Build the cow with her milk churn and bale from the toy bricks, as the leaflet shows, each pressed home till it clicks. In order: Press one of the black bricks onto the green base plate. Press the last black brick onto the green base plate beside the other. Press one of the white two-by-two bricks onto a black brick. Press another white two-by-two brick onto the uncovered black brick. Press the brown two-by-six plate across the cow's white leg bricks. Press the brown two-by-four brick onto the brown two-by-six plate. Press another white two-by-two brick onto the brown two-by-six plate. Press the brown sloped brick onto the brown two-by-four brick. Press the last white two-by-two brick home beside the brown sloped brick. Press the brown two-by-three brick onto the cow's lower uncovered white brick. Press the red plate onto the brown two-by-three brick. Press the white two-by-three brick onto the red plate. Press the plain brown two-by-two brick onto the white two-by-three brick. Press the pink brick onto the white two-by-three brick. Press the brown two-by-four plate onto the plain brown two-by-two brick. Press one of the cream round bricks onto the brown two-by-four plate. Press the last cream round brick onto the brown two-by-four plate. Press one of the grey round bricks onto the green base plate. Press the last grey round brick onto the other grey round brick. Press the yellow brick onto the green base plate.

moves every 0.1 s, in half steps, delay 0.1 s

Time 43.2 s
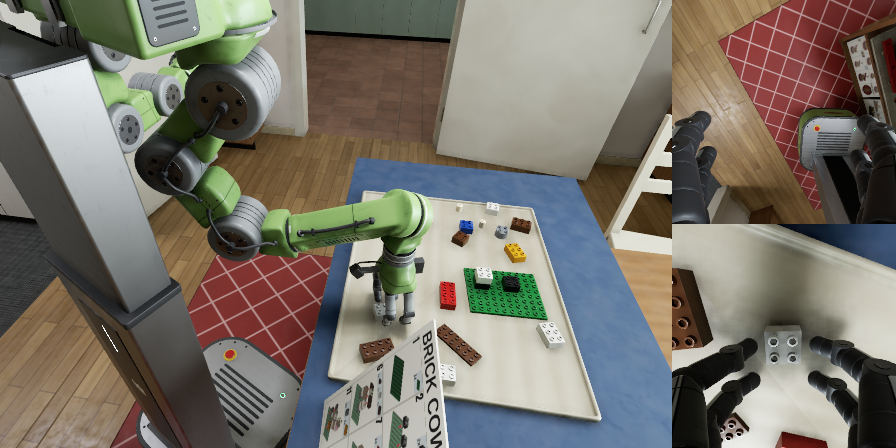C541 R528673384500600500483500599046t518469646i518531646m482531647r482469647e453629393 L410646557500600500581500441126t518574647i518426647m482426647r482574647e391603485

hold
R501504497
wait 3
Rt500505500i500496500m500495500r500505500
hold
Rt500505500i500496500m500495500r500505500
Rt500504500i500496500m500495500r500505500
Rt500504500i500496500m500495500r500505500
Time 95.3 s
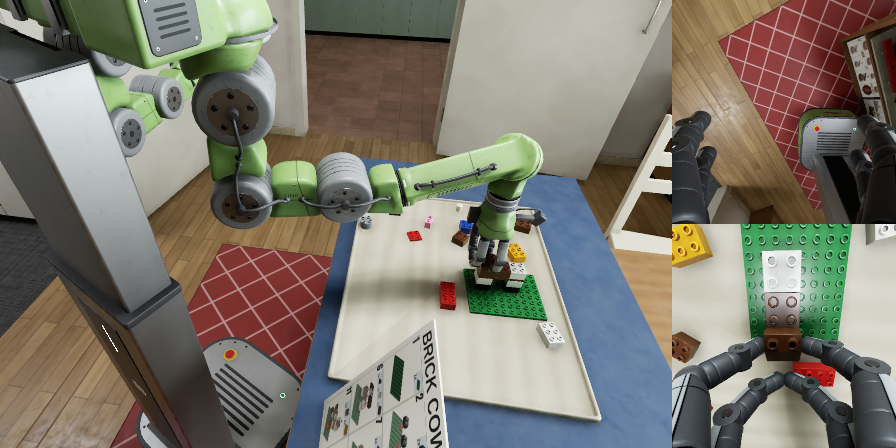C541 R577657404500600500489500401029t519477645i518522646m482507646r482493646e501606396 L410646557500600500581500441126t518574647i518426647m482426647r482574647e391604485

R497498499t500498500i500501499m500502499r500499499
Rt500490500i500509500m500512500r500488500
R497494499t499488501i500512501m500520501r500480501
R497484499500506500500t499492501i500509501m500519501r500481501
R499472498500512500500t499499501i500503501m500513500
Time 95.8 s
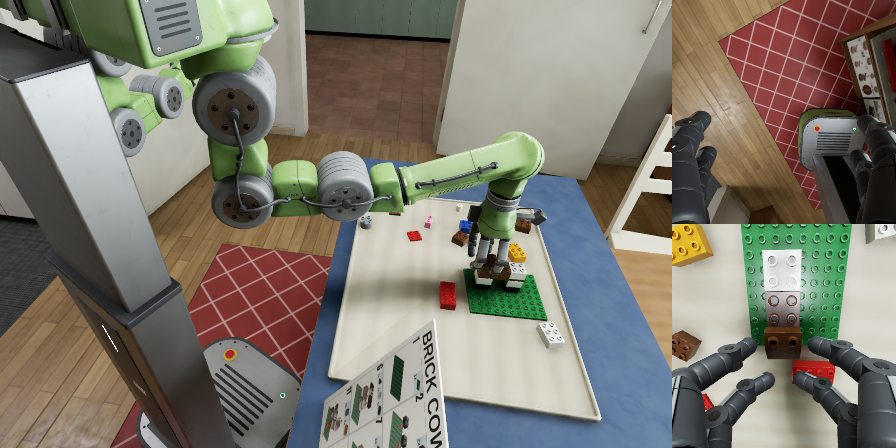C541 R577655404500600500488500401051t519466646i518533646m482523647r482476647e501605396 L410646557500600500581500441126t518574647i518426647m482426647r482574647e391604485

R499472498500520500500t500503500i500498500r500494500
R499480498500528500500t500504500i500496500
R497488499500532500500t500503500i500497500
R497494499500534500500
R497498499500532500500
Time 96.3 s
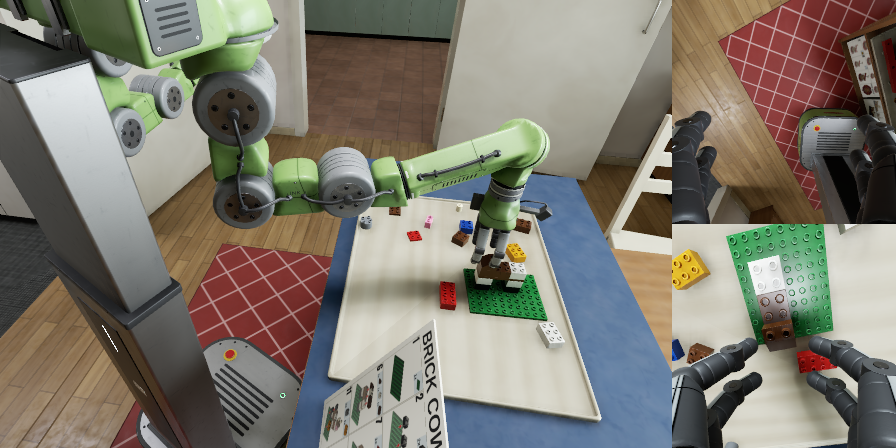C541 R577650404500600500467500405044t518470646i518530646m482530646r482470647e502604396 L410646557500600500581500441126t518574647i518426647m482426647r482574647e391604485

R499502498500530500500
R499502498500520500500
hold
hold
hold
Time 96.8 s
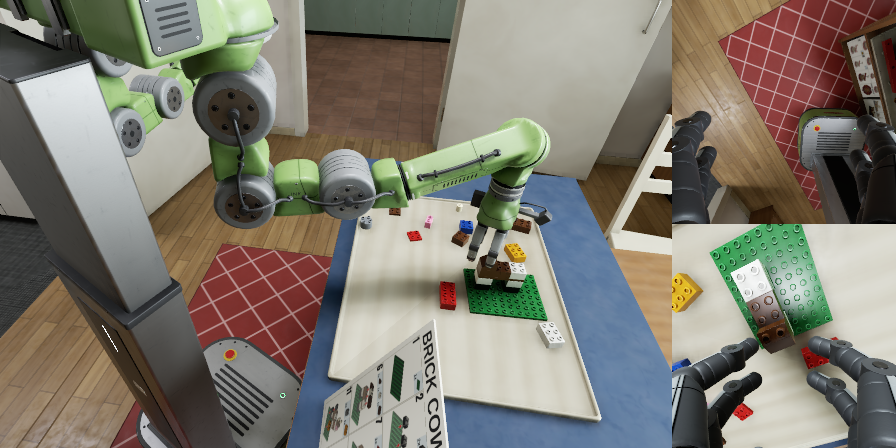C541 R577650404500600500451500413044t518470646i518530646m482530646r482470647e502605396 L410646557500600500581500441126t518574647i518426647m482426647r482574647e391604485

R498502497
R496502491500500500500 B502500502
R493502483500502500500 B503500505
R491500477 B505499507
R489502469500504500500 B507499509
R486502459500506500500 B509499511
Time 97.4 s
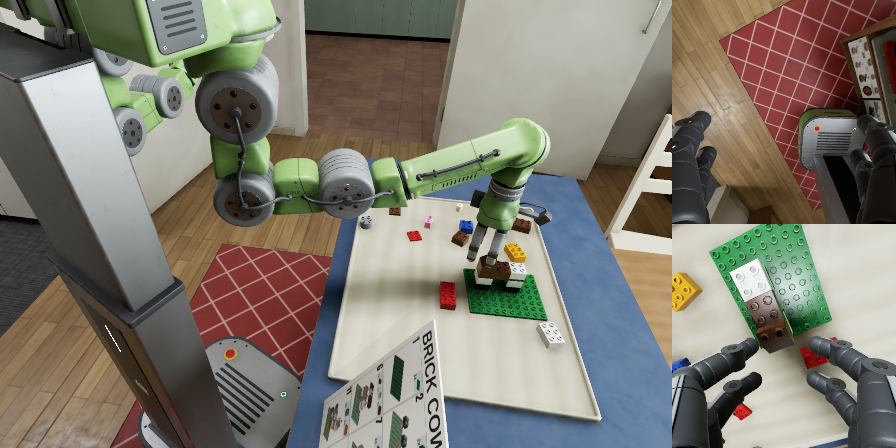C541 R577650403500600500451500413044t518470646i518530646m482530646r482470647e502605397 L409646558500600500582500442126t518574647i518426647m482426647r482574647e391604486

R485502452500506500500 B510499514
R480502446498506501500 B512499516
R477502441498506501500 B513499517
R476502436500508500500 B514498518
R477500431500508500500 B515498520
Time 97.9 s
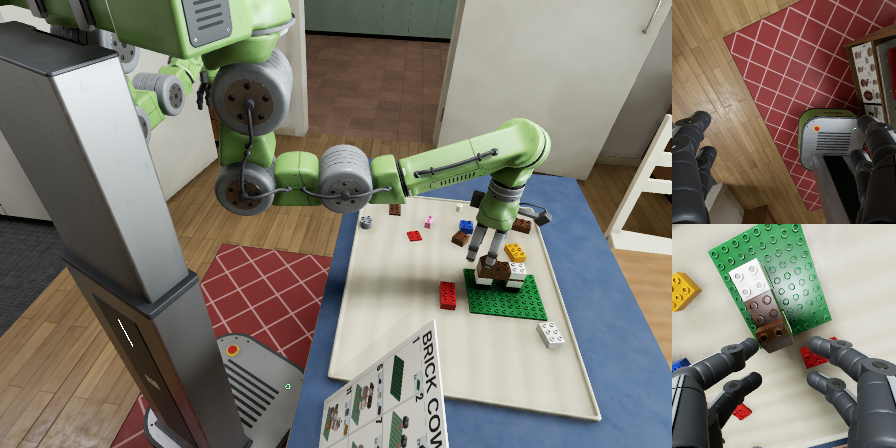C541 R577650403500600500451500413044t518470646i518530646m482530646r482470647e502606402 L404646563500600500585500447126t518574647i518426647m482426647r482574647e390604489

R477502426500508500500 B516498521
R475504425498508501500 B516498522
R472502423498510501500 B517498523
R470500421498510501500 B518498523
R472500420500508500500 B518499523
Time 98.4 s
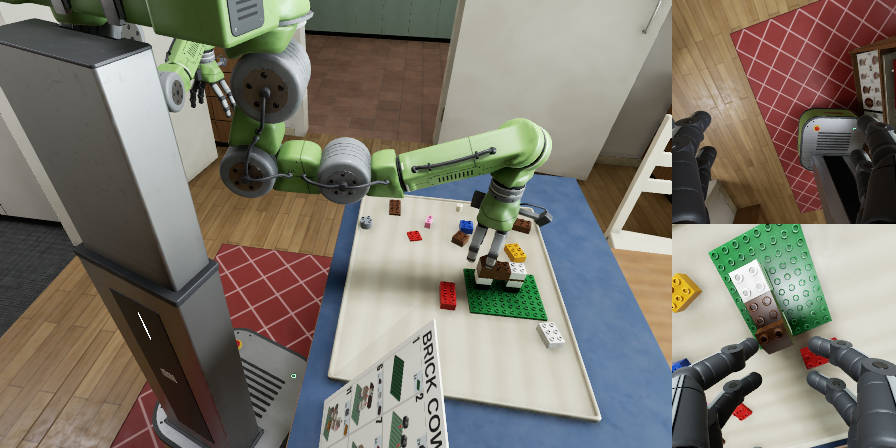C541 R577650403500600500451500413044t518470646i518530646m482530646r482470647e502606410 L397646568500600500589500454126t518574647i518426647m482426647r482574647e389604494

R473502421500508500500 B517499523
R472502423498510501500 B517498523
R473502424498510501500 B516498522
R477502426498508501500 B515498521
R478504433500506500500 B515499519
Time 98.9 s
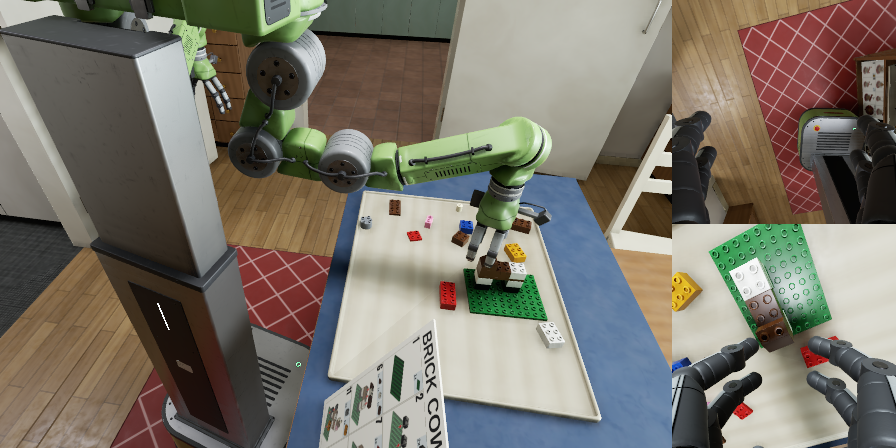C541 R577650403500600500451500413044t518470646i518530646m482530646r482470647e504607419 L390646573500600500592500461126t518574647i518426647m482426647r482574647e388604499

R477502438500506500500 B514498518
R479502444498506501500 B513499517
R482502449498506501500 B511499515
R486502454500506500500 B510499513
R486502461 B508499511
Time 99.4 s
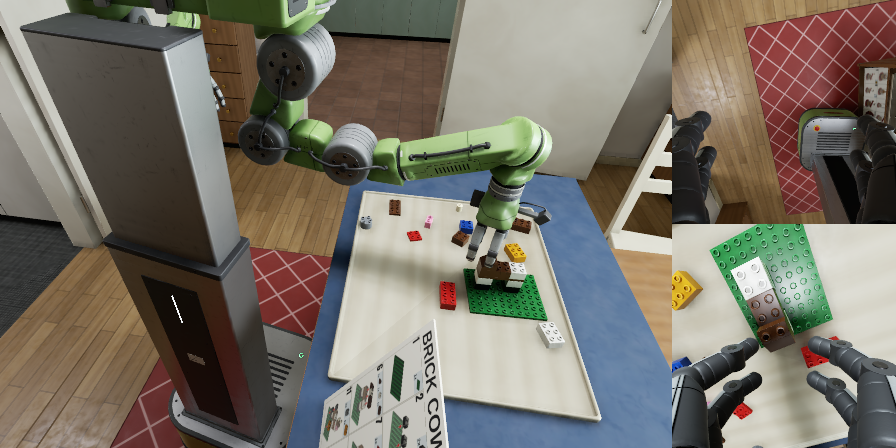C541 R577650404500600500452500413044t518470646i518530646m482530646r482470647e506607425 L385646577500600500594500466126t518574647i518426647m482426647r482574647e387604502

R489502469500504500500 B506499509
R491502477 B504499506
R495502486 B503499504
R497502492
hold
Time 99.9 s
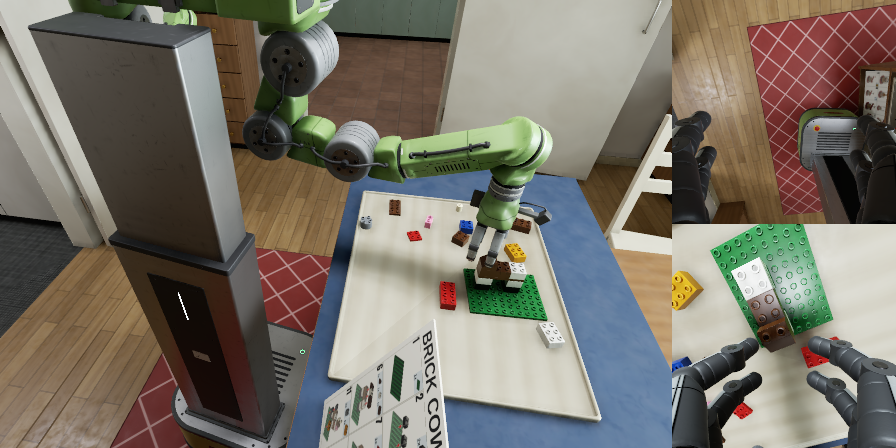C541 R577650404500600501452500412044t518470646i518530646m482530646r482470647e507607428 L383646577500600500595500468126t518574647i518426647m482426647r482574647e386604503

hold
R498500501t500499500i500501500m500501500r500499500
R503490512500506500500i500502500m500502500
R510482525501516502500e513496505
R520484544501526502500t500499500r500499500
R526492560502532503500
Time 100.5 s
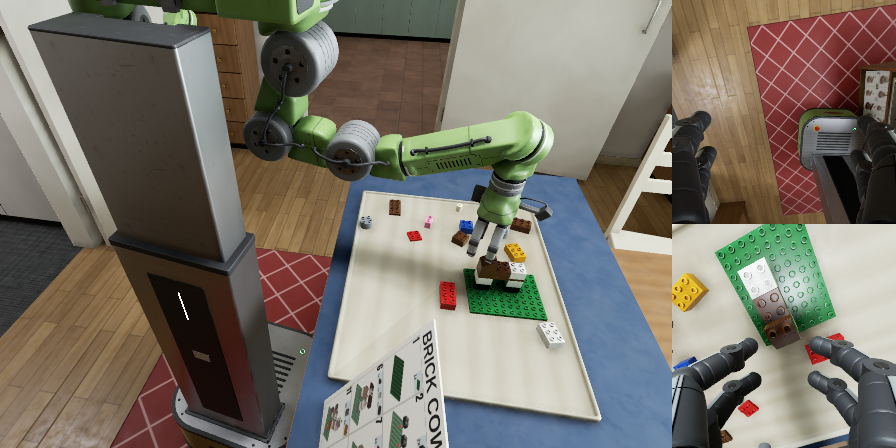C541 R578647407499600501446500416046t518469646i518531646m482531646r482469647e509607429 L383646577500600500595500468126t518574647i518426647m482426647r482574647e386605503

R529498567504536502500
R528504566504538502500
R528506566504538502500
R528506566504536502500
R528510566504536502500
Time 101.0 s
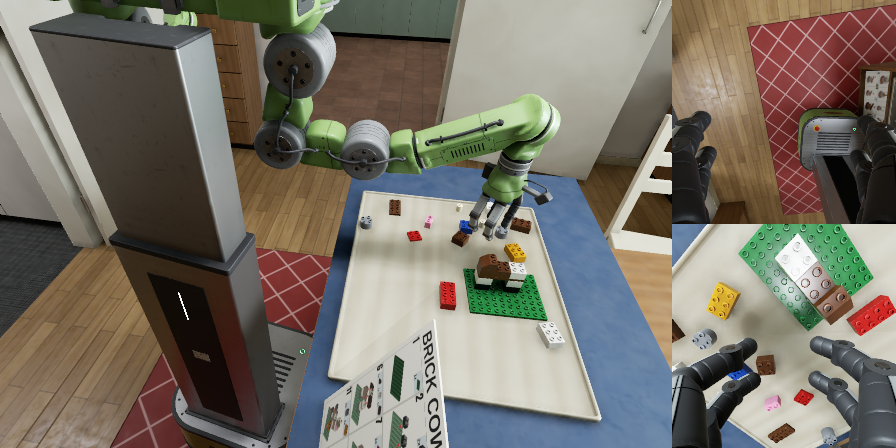C541 R586647425497600503422500438047t518469646i518531646m482531646r482469647e516609432 L383646577500600500595500468126t518574647i518426647m482426647r482574647e386605503

R528512566506538501500e522500519
R528514566504538499500e522498519 Le501492502
R528514566504536499500e521498520 Le501490502
R526518567504536499500e521500520 Le500490500
R526516567504538499500e521498520 Le500488500
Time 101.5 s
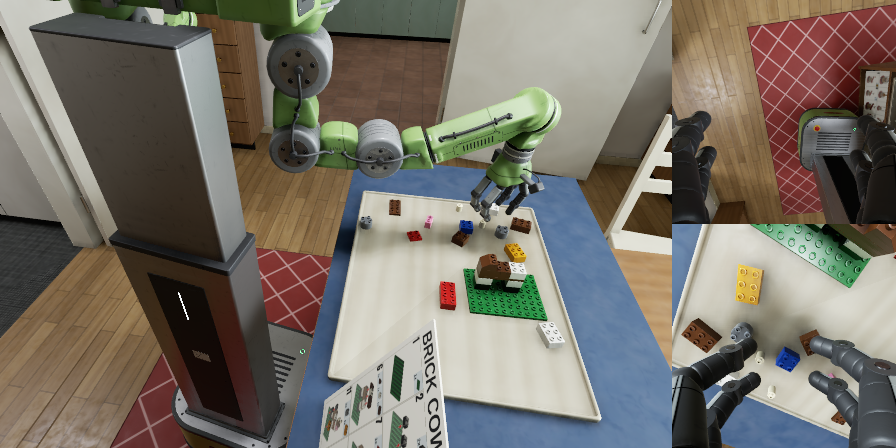C541 R593650440497600507407499464047t518469646i518531646m482531646r482469647e521610436 L383646577500600500595500468126t518574647i518426647m482426647r482574647e386604503

R526518567504538499500
R528520566506538498500
R528524566506538498500
R528526566506538498500
R526530567506536498500
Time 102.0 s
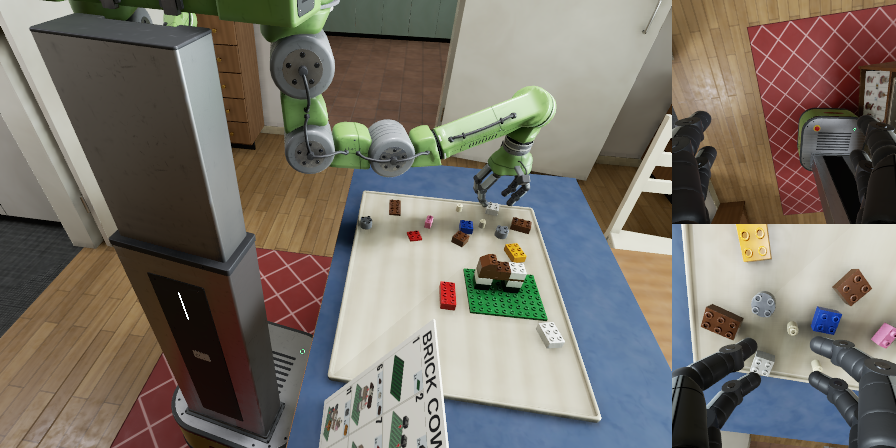C541 R601655460499599511400499500047t518469646i518531646m482531646r482469647e528614443 L383646577500600500595500468126t518574647i518426647m482426647r482574647e386603503

R525532565505536497500
R523538559503534498500
R520540551503530498500
R514538534503520498500
R507532517503512498500
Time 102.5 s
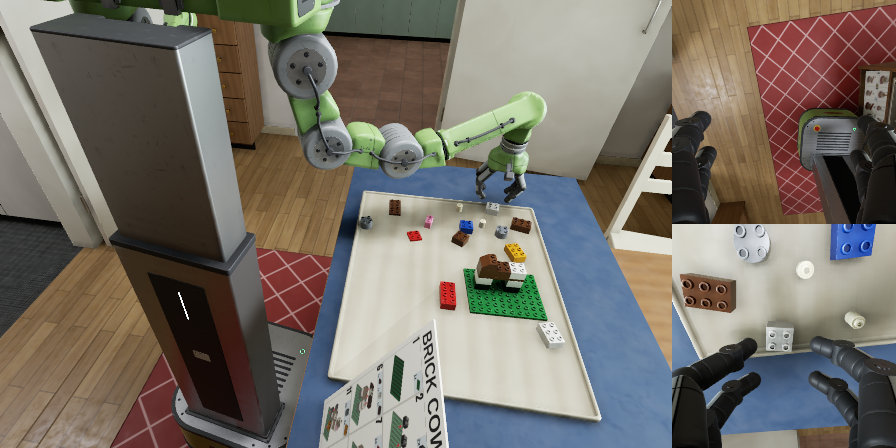C541 R608664476503599513404499529047t518469646i518531646m482531646r482469647e532619449 L383646577500600500595500468126t518574647i518426647m482426647r482574647e386603503

R503520505
hold
hold
hold
R499504496
